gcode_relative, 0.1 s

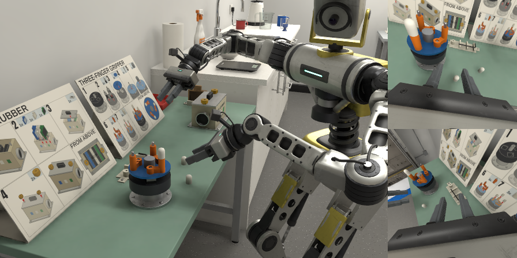R 472 -285 205, 75 33 -57, 40 -92 0, 30. L 487 -32 112, 58 -60 -56, -72 -69 0, 45. Base. Camera 908 828 603, -40 -83 -39, -90 43 1

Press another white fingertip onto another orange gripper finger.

T2 G91 G1 X-3.8 Y-5.7 Z-13.7 A0.0 B-0.1 C-2.1 S44.9
